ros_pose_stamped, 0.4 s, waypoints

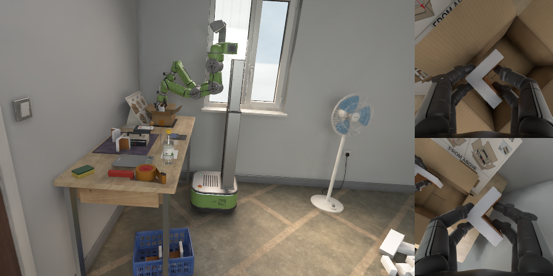R 550 -246 314, 47 -5 -88, 51 -79 32, 32, tips 19 -24 146, 18 24 146, -18 24 146, -18 -24 146. L 563 -45 149, 27 -29 -92, -72 -69 0, 30, tips 19 24 146, 18 -23 146, -18 -23 146, -18 24 147. Base. Camera 114 2185 657, -1 -95 -33, -100 -2 6
right_pose: {position: {x: 0.5500, y: -0.2464, z: 0.3138}, orientation: {x: 0.921, y: 0.303, z: 0.222, w: 0.103}}
right_gripper: {position: 0.0317}
right_thumb: {thumb_x: 0.0185, thumb_y: -0.0240, thumb_z: 0.1460}
right_index: {index_x: 0.0184, index_y: 0.0237, index_z: 0.1461}
right_middle: {middle_x: -0.0184, middle_y: 0.0237, middle_z: 0.1464}
right_ring: {ring_x: -0.0184, ring_y: -0.0236, ring_z: 0.1461}
left_pose: {position: {x: 0.5631, y: -0.0448, z: 0.1493}, orientation: {x: 0.901, y: -0.384, z: 0.187, w: 0.081}}
left_gripper: {position: 0.0303}
left_thumb: {thumb_x: 0.0186, thumb_y: 0.0237, thumb_z: 0.1463}
left_index: {index_x: 0.0184, index_y: -0.0226, index_z: 0.1464}
left_middle: {middle_x: -0.0184, middle_y: -0.0230, middle_z: 0.1464}
left_ring: {ring_x: -0.0184, ring_y: 0.0243, ring_z: 0.1465}
base: {forward: 0.0000, left: 0.0000, turn_left: 0.000}

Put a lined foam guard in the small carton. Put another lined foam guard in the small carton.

right_pose: {position: {x: 0.5491, y: -0.2463, z: 0.3143}, orientation: {x: 0.921, y: 0.303, z: 0.221, w: 0.102}}
right_gripper: {position: 0.0173}
right_thumb: {thumb_x: 0.0185, thumb_y: -0.0170, thumb_z: 0.1443}
right_index: {index_x: 0.0194, index_y: 0.0117, index_z: 0.1429}
right_middle: {middle_x: -0.0174, middle_y: 0.0117, middle_z: 0.1432}
right_ring: {ring_x: -0.0174, ring_y: -0.0117, ring_z: 0.1421}
left_pose: {position: {x: 0.5621, y: -0.0442, z: 0.0917}, orientation: {x: 0.902, y: -0.379, z: 0.193, w: 0.077}}
left_gripper: {position: 0.0154}
left_thumb: {thumb_x: 0.0183, thumb_y: 0.0147, thumb_z: 0.1437}
left_index: {index_x: 0.0174, index_y: -0.0097, index_z: 0.1425}
left_middle: {middle_x: -0.0184, middle_y: -0.0108, middle_z: 0.1430}
left_ring: {ring_x: -0.0194, ring_y: 0.0119, ring_z: 0.1432}
base: {forward: 0.0001, left: 0.0002, turn_left: 0.000}
